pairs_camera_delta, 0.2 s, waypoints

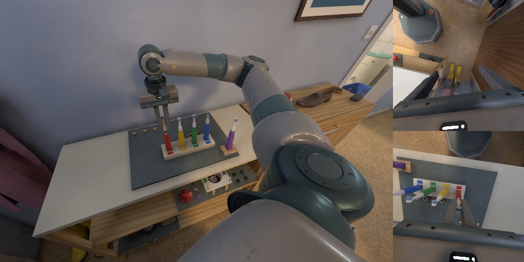R -131 -17 607, -1 72 70, -94 24 -25, 15. L -634 321 149, 0 72 70, -72 48 -50, 128. Base. Head -44 44. Camera 592, 0 -72 -70

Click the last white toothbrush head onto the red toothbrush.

R: position x=+0 y=+4 z=+4 grip=-15 | L: position x=+0 y=+0 z=+0 rotation rx=+0.0 ry=+0.0 rz=+0.0 | base forward=+0 left=+0 turn_left=+0.0
